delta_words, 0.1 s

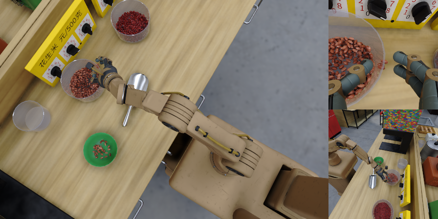R -233 878 323, -54 60 60, 57 -26 78, 24, tips 0 -19 122, 10 18 123, -10 19 123. Camera 1842, 0 98 19, 100 0 0

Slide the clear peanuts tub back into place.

R down 7 tipnear 6 cw 5 tipleft 4 open 1t500500500i500500500m500500499
